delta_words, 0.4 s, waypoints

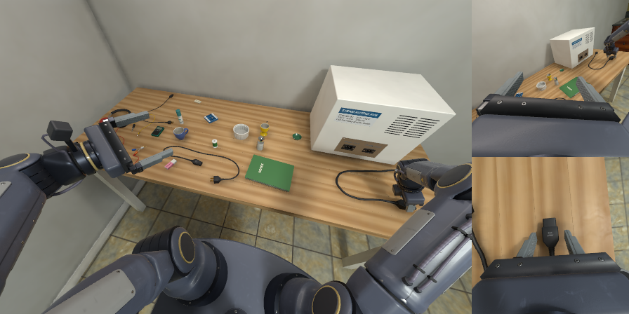R 697 658 291, 48 87 -13, -25 0 -97, 56. L -197 288 303, 74 15 65, 58 33 -74, 110. Base. Camera 696, 0 78 63, 100 0 0

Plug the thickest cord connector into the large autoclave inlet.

R down 20 near 1 tipaway 0 close 7 L right 0 tipaway 0 B500500500
